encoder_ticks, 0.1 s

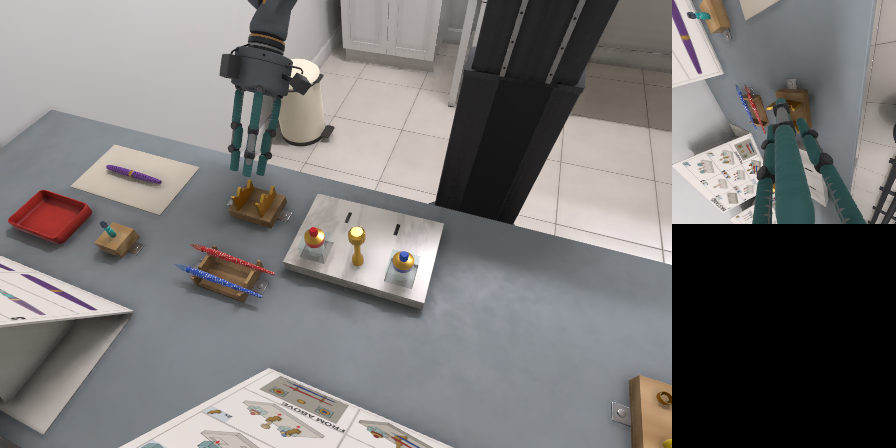R joints 97 -40 84 92 -49 -47 78, 427 -441 78, 68 0 -74, -63 -50 -59, 41. Torso joints 974. Camera 828 -68 571, -54 -27 -80, -37 93 -6
3147,1598,3007,3090,1490,1512,2931,41,974

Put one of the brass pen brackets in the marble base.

3120,1606,3041,3049,1508,1520,2940,28,974
